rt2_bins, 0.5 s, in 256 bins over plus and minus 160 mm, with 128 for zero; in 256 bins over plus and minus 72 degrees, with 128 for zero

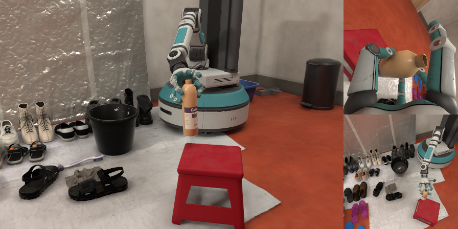R 601 682 418, 34 86 -39, 93 -37 -2, 52, tips 0 -34 145, 89 -29 145, 17 28 145, -18 30 146, -89 -29 145. Camera 1219 1555 694, -50 -81 -31, -85 53 0

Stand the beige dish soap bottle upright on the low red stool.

0 116 199 115 127 128 137 196 128 128 128 128 128 128 128 128 128 128 128 128 128 128 128
